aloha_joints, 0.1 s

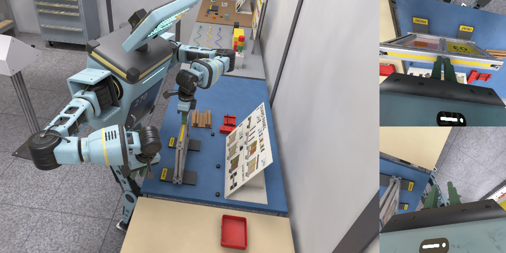R joints 119 79 -97 122 -74 104 74, 319 -384 229, -30 0 -95, -47 -87 14, 24. L joints 115 8 -85 112 98 -94 -60, 326 -33 256, -1 1 -100, -28 96 1, 8. Torso joints 466. Base. Camera 775 -950 1043, -33 71 -63, 88 46 6
[2.002, 0.139, -1.479, 1.948, 1.715, -1.640, -1.040, 0.07, 2.077, 1.374, -1.691, 2.126, -1.300, 1.814, 1.295, 0.22, 0.466, 0.000, 0.000, 0.000]

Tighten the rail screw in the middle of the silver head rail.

[1.991, 0.134, -1.477, 1.944, 1.706, -1.647, -1.309, 0.00, 2.073, 1.373, -1.694, 2.123, -1.303, 1.811, 1.292, 0.22, 0.467, 0.000, 0.000, 0.000]
